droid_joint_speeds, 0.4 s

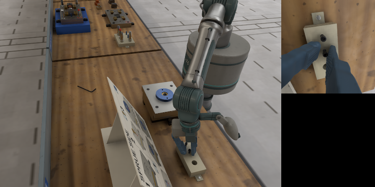R joints -49 64 62 14 57 -24, 451 559 894, -19 9 -98, -88 42 21, 17. Torso joints 263. Base. Camera 817 983 1584, -27 -73 -63, -95 31 4

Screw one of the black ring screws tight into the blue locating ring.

[0.01, 0.00, 0.00, 0.03, 0.01, -0.02, 1.00, 0.000, 0.000, 0.000, 0.000]
